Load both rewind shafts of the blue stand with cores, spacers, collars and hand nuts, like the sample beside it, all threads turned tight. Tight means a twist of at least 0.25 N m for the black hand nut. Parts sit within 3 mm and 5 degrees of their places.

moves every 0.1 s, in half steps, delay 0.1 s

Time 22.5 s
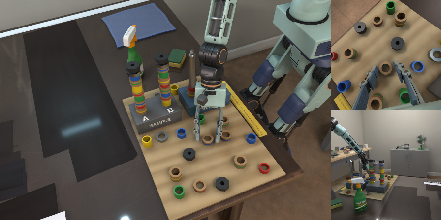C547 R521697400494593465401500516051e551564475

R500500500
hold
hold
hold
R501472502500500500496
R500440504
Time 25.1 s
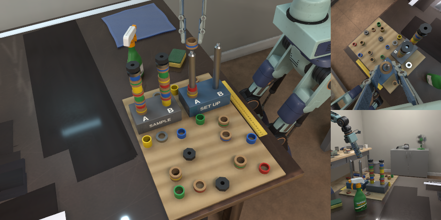C547 R510628444494593465401500516037e585531512

R500504500
R500522500
R500540500
R500542500
R500538500
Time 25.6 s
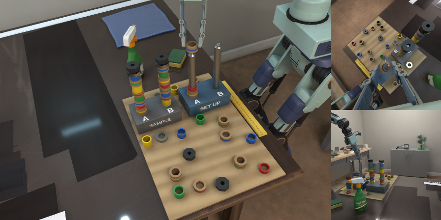C547 R510633444494593465401500516037e582533513

R500556500
R500582500
R499596498
R500598500
R500594500
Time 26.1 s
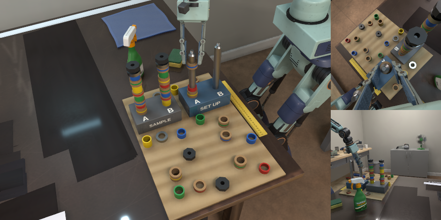C547 R510653444495593464401500516038e570540513

R500590500
R500564500
R500536500
R500514500
R500504500
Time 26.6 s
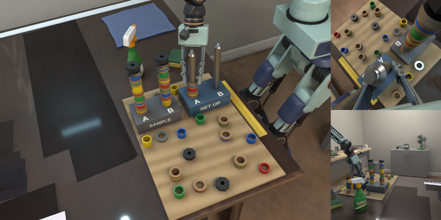C547 R510671444494593465401500516037e562546512

hold
hold
hold
R500500500502500499515
hold
hold
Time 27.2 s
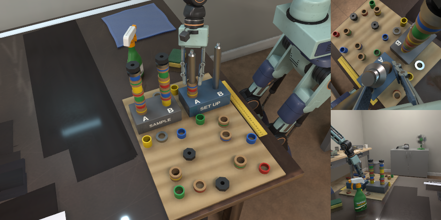C547 R510671444495594465401500516053e562546512

hold
R498488490
R493466470498502501500
R489452446
R488450427500504500500
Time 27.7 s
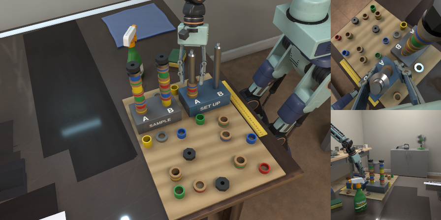C547 R509665438494593464401500517053e564544509

R486460412498504501500
R483470402498506501500
R483488402498506501500
R483500401496506502500
R483512402496508502500
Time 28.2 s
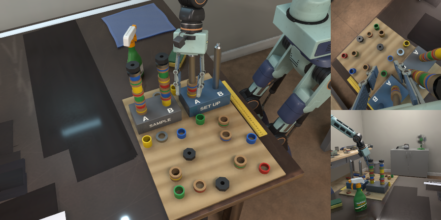C547 R505659412492593464402500522053e561547492

R482520403496510502500
R482528405496510502500
R483534407496510502500
R484540409495510502500
R485546411495510502500
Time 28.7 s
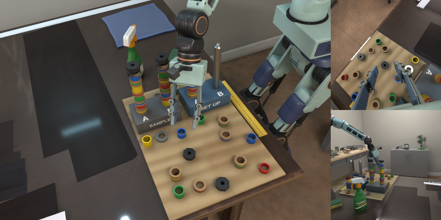C547 R500667385488592462405500531053e555559473

R484550413495512502500
R485554415495514504500
R485554415495514504500
R486552414493516503500
R487544425493516503500
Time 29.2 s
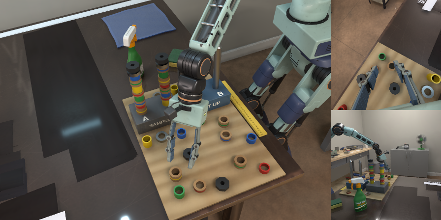C547 R497681361482590460409501542053e555577453

R490530441495514504500
R492516462497510503500
R495506485
R499502498
R501500502498500501500
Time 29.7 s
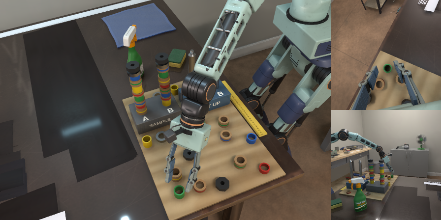C547 R495685352477589459413500549053e557586445

hold
R498500501
hold
R500506500
R497528499
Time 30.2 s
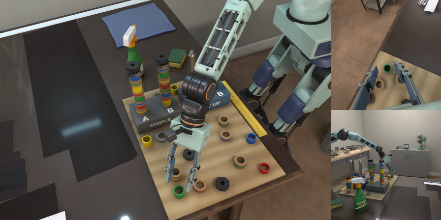C547 R495685352477588459413500549053e557585445

R497550499
R499550498
R500536500
R500518500
hold
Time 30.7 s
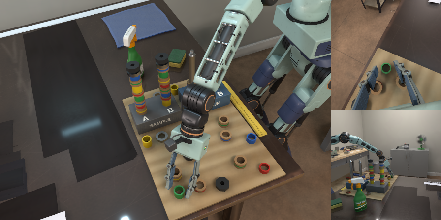C547 R495696352477588459413500549053e556593444

hold
R500498500500500500476
hold
hold
hold
hold
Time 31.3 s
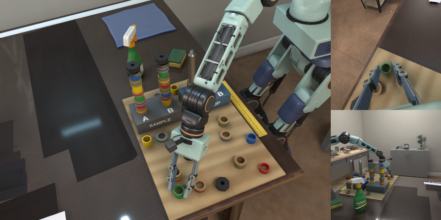C547 R495695352477588459413500549032e556592444

hold
R500500500500500500496
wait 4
R506470513500496500500
R514440527500490500500
R524424544500488500500
R532426558502488499500
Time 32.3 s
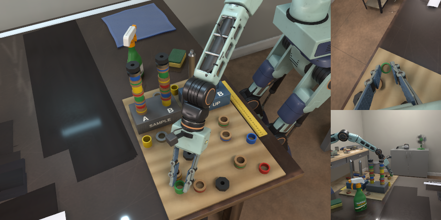C547 R497687356479588458410500545031e556580450

R534428568502488499500
R535428574501488497500
R531434576501490497500
R529436577501492497500
R528436579501492497500
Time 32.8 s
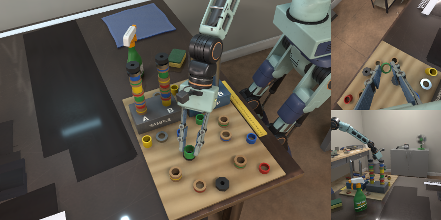C547 R506668375483588456407499536031e559556470

R525434583502492499500
R520436585502492499500
R517438584501492497500e523456588
R514438586499492498500
R510438587499492498500
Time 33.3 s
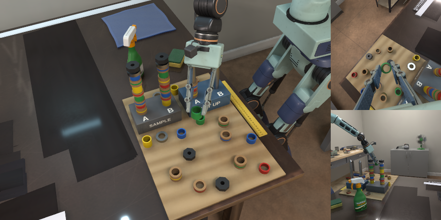C547 R512650398486588455404499529031e567541493

R506438589501492497500
R502442589501492497500
R498444590500492500500
R495446594500490500500
R492452597499490498500
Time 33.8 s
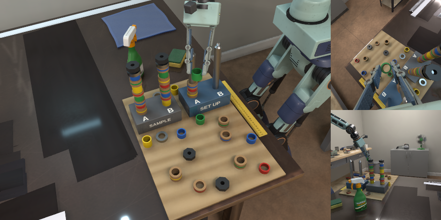C547 R512633426489588454402499522031e580533510

R487460595499492498500
R490474583500492500500
R496490561
R498498531
R498500510
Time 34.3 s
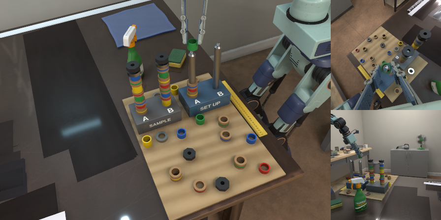C547 R510627444492588453401500517031e586532519

R499500498502498499500
R499500498
hold
hold
hold
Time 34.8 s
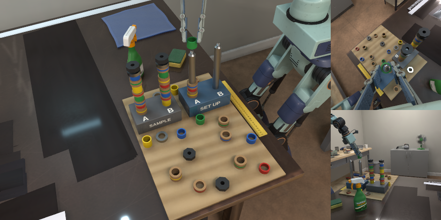C547 R510627444492588454401500516031e585532519

R500522500
R500540500
R498542501
R500536500
R500552500
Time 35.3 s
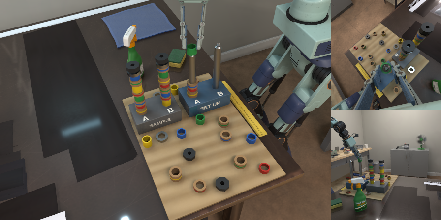C547 R510635444493588454401500516031e581534520

R500570500
R500580500
R498582501
R500578500500502500500
R500574500
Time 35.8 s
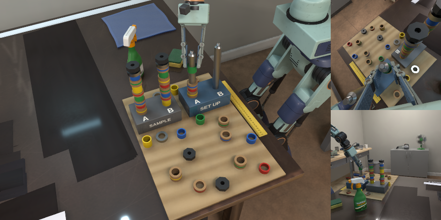C547 R510656444493588454401500516031e570542522

R500558500
R500534500
R500514500
R500504500
hold
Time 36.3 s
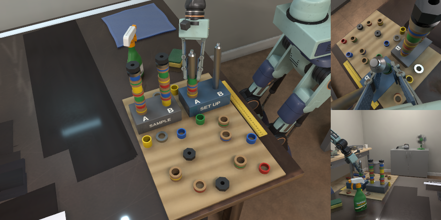C547 R510665444492588454401500516031e565546522

hold
R500500500500500500528
hold
hold
R500500500
hold
